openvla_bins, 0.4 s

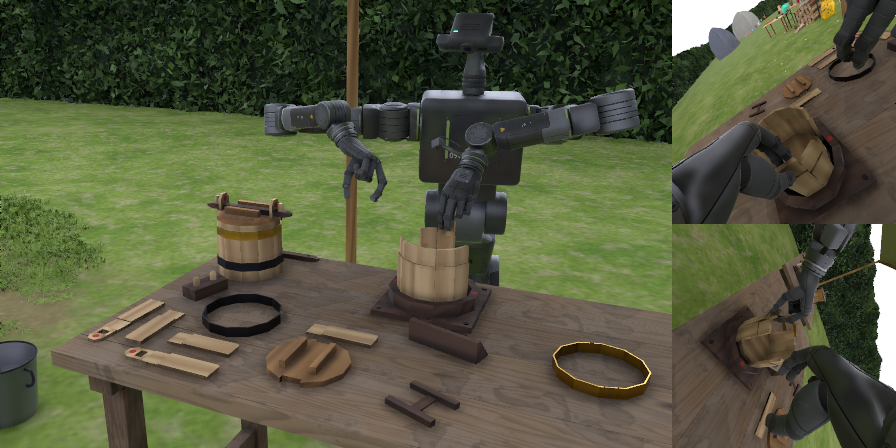R 61 -72 1532, -17 97 -15, 91 10 -40, 54, tips 15 12 124, 24 81 126, 6 81 126, -10 40 66, -21 39 59. L 264 1 1510, -14 94 30, 46 -20 86, 4, tips 15 -37 125, 24 -56 125, 6 -55 125, -10 -43 56, -22 -42 51. Base. Camera 638, 0 -95 -31

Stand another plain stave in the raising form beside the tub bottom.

128 128 128 128 128 128 144 128 128 128 128 128 128 128 128 128 128 128 128 128 128 128 126 131 127 134 129 126 0 127 129 128 128 128 128 128 128 128 128 128 128 128 128 128 128 128 128
